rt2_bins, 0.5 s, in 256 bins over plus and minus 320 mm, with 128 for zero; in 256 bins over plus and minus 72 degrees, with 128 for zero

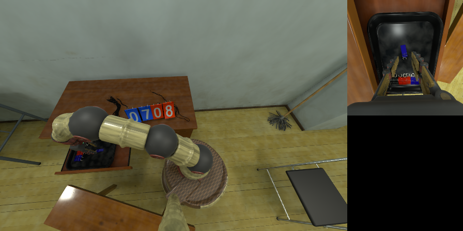R 566 472 78, -1 0 -100, -83 56 1, 42. Base. Camera 31 156 937, 39 -32 -86, -63 -78 1

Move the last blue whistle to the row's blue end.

0 128 128 118 127 127 139 192 128 128 128
